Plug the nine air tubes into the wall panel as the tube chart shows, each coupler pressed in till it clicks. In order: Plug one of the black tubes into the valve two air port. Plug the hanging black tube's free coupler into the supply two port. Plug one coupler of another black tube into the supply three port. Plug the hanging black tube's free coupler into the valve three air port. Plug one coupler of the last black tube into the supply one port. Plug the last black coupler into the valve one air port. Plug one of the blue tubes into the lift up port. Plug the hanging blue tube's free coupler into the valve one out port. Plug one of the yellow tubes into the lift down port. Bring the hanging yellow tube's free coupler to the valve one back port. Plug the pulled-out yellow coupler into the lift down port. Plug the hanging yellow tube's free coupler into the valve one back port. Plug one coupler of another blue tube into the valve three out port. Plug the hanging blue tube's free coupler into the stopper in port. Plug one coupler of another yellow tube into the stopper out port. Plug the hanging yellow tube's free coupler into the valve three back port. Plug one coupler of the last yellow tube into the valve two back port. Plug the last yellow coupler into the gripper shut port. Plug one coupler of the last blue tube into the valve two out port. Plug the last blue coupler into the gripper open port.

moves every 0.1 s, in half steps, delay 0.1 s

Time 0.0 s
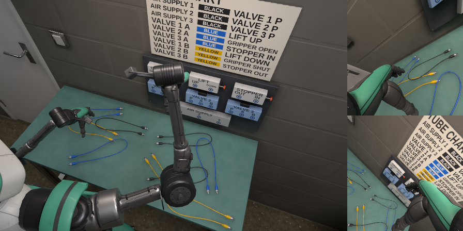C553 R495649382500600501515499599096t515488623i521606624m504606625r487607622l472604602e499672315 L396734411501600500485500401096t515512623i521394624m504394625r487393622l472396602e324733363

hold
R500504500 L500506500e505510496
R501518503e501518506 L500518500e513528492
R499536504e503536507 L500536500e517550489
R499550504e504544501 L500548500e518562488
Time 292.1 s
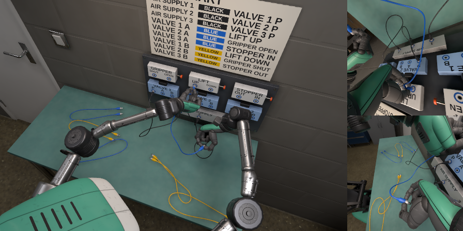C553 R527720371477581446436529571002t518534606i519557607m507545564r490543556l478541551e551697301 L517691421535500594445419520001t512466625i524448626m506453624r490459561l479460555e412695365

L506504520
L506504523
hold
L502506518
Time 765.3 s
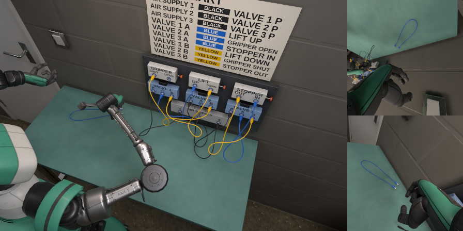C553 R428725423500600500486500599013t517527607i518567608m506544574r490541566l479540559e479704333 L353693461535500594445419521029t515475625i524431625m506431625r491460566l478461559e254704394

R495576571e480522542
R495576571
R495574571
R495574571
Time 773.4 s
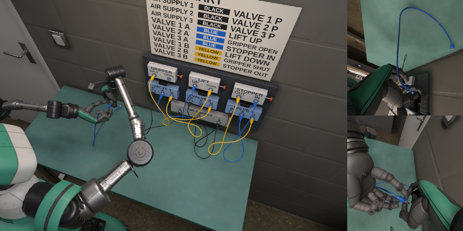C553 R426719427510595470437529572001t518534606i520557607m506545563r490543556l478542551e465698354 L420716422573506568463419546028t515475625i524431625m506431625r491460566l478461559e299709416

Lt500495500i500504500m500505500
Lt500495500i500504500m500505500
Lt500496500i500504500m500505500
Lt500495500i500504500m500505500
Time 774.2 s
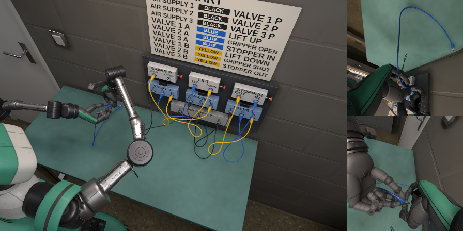C553 R426719427510595470437529572001t518535606i520557607m506545563r490543556l478542551e465698354 L420716422573506568463419546007t515464625i524441626m506443626r491460566l478461559e299709417

Rt502508497 Lt500491497i499504499m500505498r500500499
Lt501485495i499506498m500509497r500500497l501500497
hold
Lr500500497
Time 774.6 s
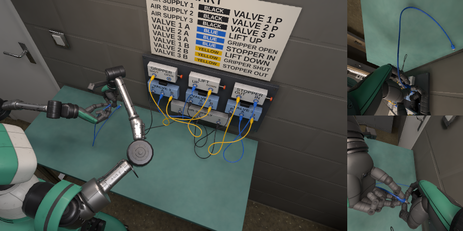C553 R426719427510595470437529572001t518534606i520557607m506545563r490543556l478542551e465698354 L420716422573506568463419546004t515462625i524442626m507444626r491460564l479461558e299709417

Lr499500497l501499498
Lt501486495i498506498m499508496l501499498
Lt501485495r500500497l500500498
Ll500500498
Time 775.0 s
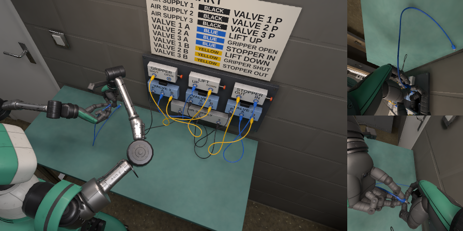C553 R426719427510595470437529572001t518534606i520557607m506545563r490543556l478542551e465698354 L420716422573506568463419546004t515462625i524442626m507444626r490460561l479460555e299709417

Li499507498r500499497l500500498
Ll500499498
Lt501485495
Li498507497r500499498l500499499
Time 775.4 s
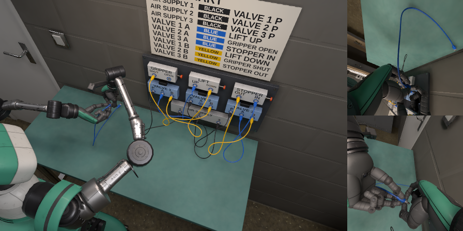C553 R426719427510595470437529572001t518534606i520557607m506545563r490543556l478542551e465698354 L420716422573506568463419546003t515461624i524442626m506444626r490459558l479460552e299709416

hold
Rt501504498i500496498
Rt500500499i500499500 Lt501487496i498507498r499498499l500499499
Rt500499500i500501500 Lt501488496
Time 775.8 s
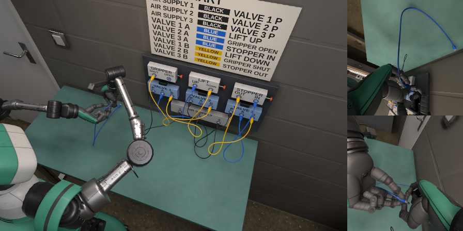C553 R426719427510595470437529572002t518534606i519557607m506545563r490543556l478542551e465698354 L420716422573506568463419546003t515461624i524441626m506444626r490458556l478459551e299709416

Rt500498500i500501500 Li499506498m499507497
Rt500497500i500502499
Rt500497500i500502500
Rt500494500i499508500m500499504r500498503l500498502 Lt500490497m500505498
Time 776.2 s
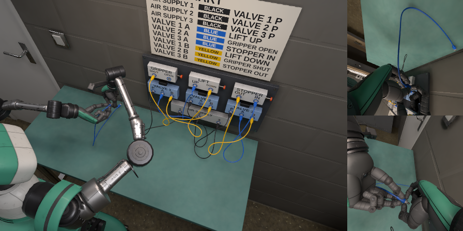C553 R426719427510595470437529572006t518531606i519559607m506545563r490543556l478542551e465698354 L420716422573506568463419546003t515461625i524441626m506445626r490457556l478458551e299709416

Rt500497500i499506500m500499507r500499503l500499503
Ri499504500m500499507r500498506l501498506
Rm500500506
Rm500500504l500500503
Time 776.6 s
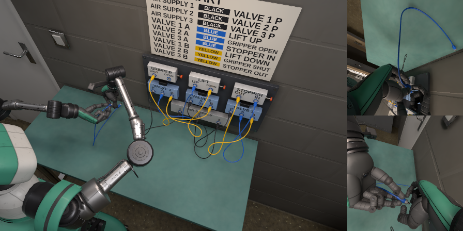C553 R426719427510595470437529572012t518528606i518566607m506543570r490541561l479540556e465698354 L420716422573506568463419546003t515461625i525441626m506445626r490457556l478458551e299709417

R502498501m500500503r500500502l500500502
R507488512i499501500r500500502l500500502 L487494501500498500500
R516474527r500500502 L467482507
R538468522r500500502 L446468513500496500500
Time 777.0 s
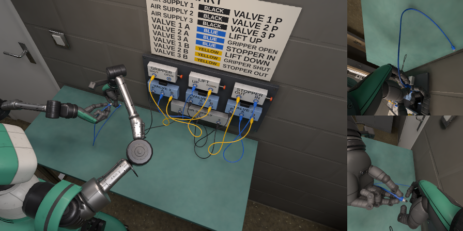C553 R427718429510595470437529572012t518528606i518566607m506543574r490541564l478539559e465698354 L419715422572506569463419545003t515461625i525441626m506445626r490457556l478458551e299709416

R571474501 L432460516500496500500e437478487
R561498487r500499501 L428456515500496500500
R508530488 L428456515500496500500t501489496m500506497
R463550495 L430454516500496500500t501488496i498507498
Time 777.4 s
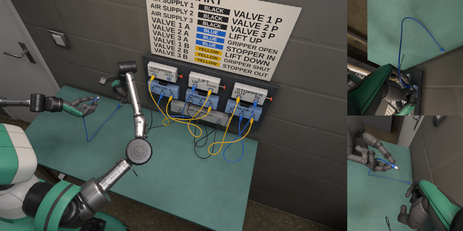C553 R438715429509595470437529572012t518528606i517567607m506543574r490540566l478539559e465696354 L404707425571506571462419545003t515461625i525441626m506445626r490457556l478458551e286705414

R449554498e507520497 L429450518500494500500t501487496m500507497
R462542499 L436442518500494500500
R482520498 L445434512500496500500
R497504498 L450428510500496500500
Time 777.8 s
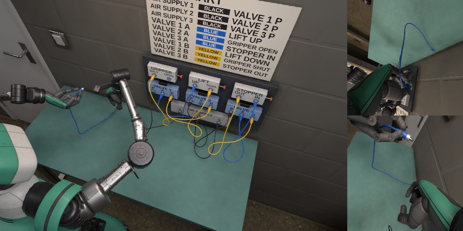C553 R429725429510595470437530572012t518528606i517567607m506543574r490540566l478539559e466701353 L390695429568505573460419543002t516461625i524441626m506445626r490457556l478458551e274702409

L452428512500494500500
L451430513500494500500e479476484
L449430512500496500500e484476485
L449428512500496500500e485476486
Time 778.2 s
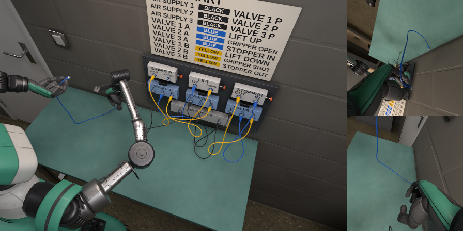C553 R430725429510595470437529572012t518528606i517567607m506543574r490540566l478539559e466701353 L379680431566505575459419542002t516461625i524441626m506445626r490457556l478458551e269698405

L450430510500494500500
L450430510500494500500
L449430512500496500500
L456438512500496500500
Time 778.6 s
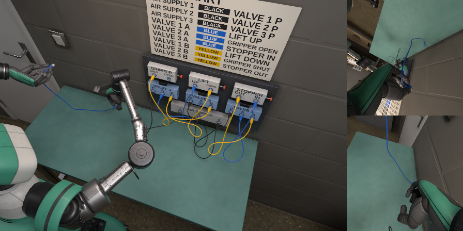C553 R430725429510595470437529572012t518528606i517567607m506543574r490540566l478539559e466701353 L368665434563505577457419541002t516461625i524441626m506445626r490457556l478458551e266693403

L470456506500496500500
L483474503
L493488500
hold
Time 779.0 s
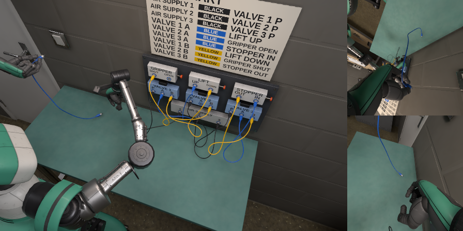C553 R429725429510595470437529572012t518528606i517567607m506543574r490540566l478539559e466701353 L362657436562506578457419540002t516461625i524441626m506446626r490457556l478458551e266691402

hold
hold
hold
hold
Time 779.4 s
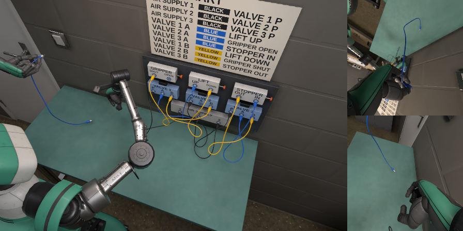C553 R429725429510595470437529572012t518528606i517567607m506543574r490540566l478539559e466701353 L362657436562506578457419540002t516461625i524441626m506446626r490457556l478458551e266691402

hold
hold
hold
hold
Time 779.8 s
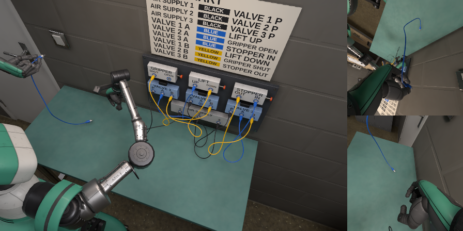C553 R429725429510595470437529572012t518528606i517567607m506543574r490540566l478539559e466701353 L362657436562506578457419540002t516461625i524441626m506446626r490457556l478458551e266691402

hold
hold
hold
hold
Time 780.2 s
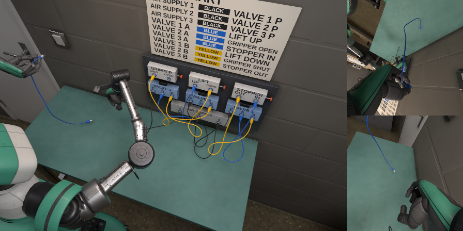C553 R429725429510595470437529572012t518528606i517567607m506543574r490540566l478539559e466701353 L362657436562506578457419540002t516461625i524441626m506446626r490457556l478458551e266691402

hold
hold
hold
hold
hold
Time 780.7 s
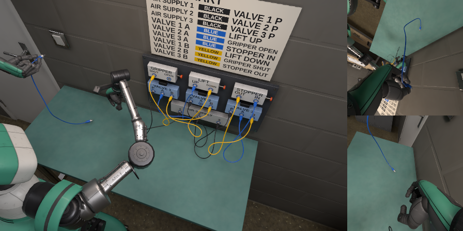C553 R429725429510595470437529572012t518528606i517567607m506543574r490540566l478539559e466701353 L362657436562506578457419540002t516461625i524441626m506446626r490457556l478458551e266691402

hold
R476512508504504501500
R449526517509506501500
R427538524512510503500
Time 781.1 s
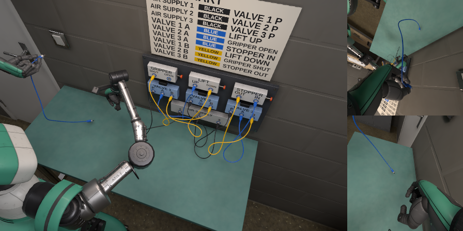C553 R426727430509596472438527574012t518528606i517567607m506543574r490540566l478539559e466701354 L362657435562506578457419540002t516461625i524441626m506446626r490457556l478458551e266691402

R419544529515512503500 L498504503
R415548528517512504500 L493522510503504499500
R415546528518512505500e484518518 L485544519504508498500
R414546530517512504500e481516518 L477562528505510496500
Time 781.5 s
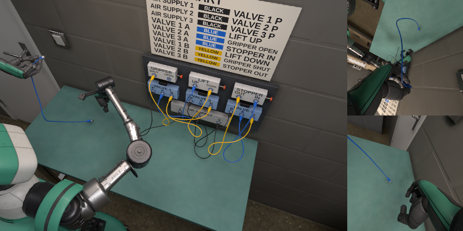C553 R409737437505598482444518581012t518528606i517567607m506543574r490540566l478539559e463706357 L362660437563504577457419540002t516461625i524441626m506446626r490457556l478458551e265692401

R415548528517512504500e476518522 L474572533503512495500
R416554526517512504500 L473576535503512495500
R423554526517512504500 L476574532505512496500
R442546519515510503500 L480566527504512498500
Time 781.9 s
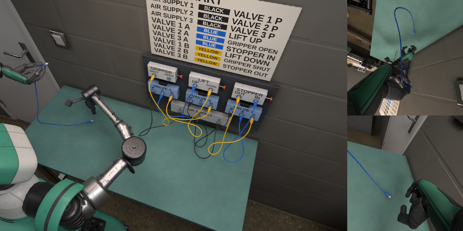C553 R391747444502600493451507587012t518528606i517567607m506543574r490540566l478539559e458710362 L357676444569500572457419541002t516461625i524440626m506446626r490457556l478458551e255702394

R461534513512506503500 L482554524504510498500
R478522507508504503500 L489534517
R488512504 L496518507500502500500
L499506502500502500500
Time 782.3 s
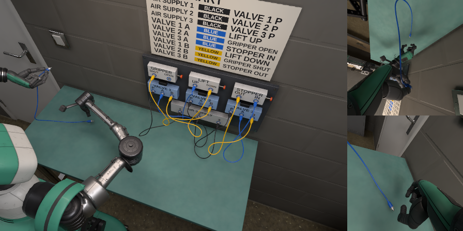C553 R383754447500600499455500589012t518528606i517567607m506543574r490540566l478539559e454714365 L354685448574497568458419542002t516461625i524440626m506446626r490457556l478458551e249706388

hold
hold
hold
hold
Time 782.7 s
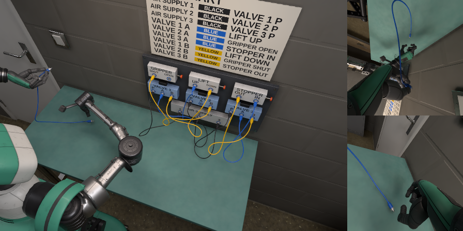C553 R383754447500600500455500589012t518528606i517567607m506543574r490540566l478539559e453714365 L354686448574497567459419542002t516461625i524440626m506446626r490457556l478458551e248706387

hold
hold
hold
R501516498500510500500
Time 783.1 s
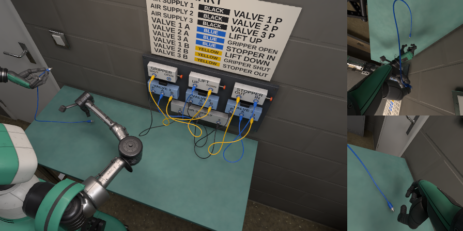C553 R383754447500600500455500589012t518528606i517567607m506543574r490540566l478539559e453714365 L354686448574497567459419542002t516461625i524440626m506446626r490457556l478458551e248706387

R501532498500520500500
R502542497501526498500
R502544497501528498500
R499548497500528500500e494512501
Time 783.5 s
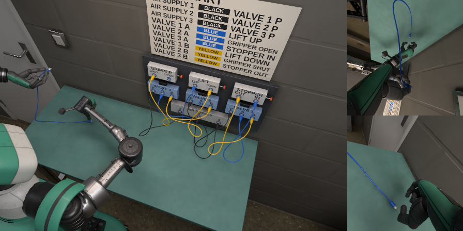C553 R383761446500600500469500595012t518528606i517567607m506543574r490540566l478539559e453716365 L354686448574497567459419542002t516461625i524440626m506446626r490457556l478458551e248706387

R499546497500528500500
R501542498501528498500
R502540497501524498500
R501532498500514500500
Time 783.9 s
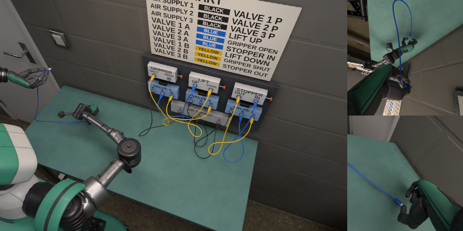C553 R383771446500600500489500599012t518528606i517567607m506543574r490540566l478539559e451720366 L354686448574497567459419542002t516461625i524440626m506446626r490457556l478458551e248706387

R501528498
R500522500
R500518500
hold
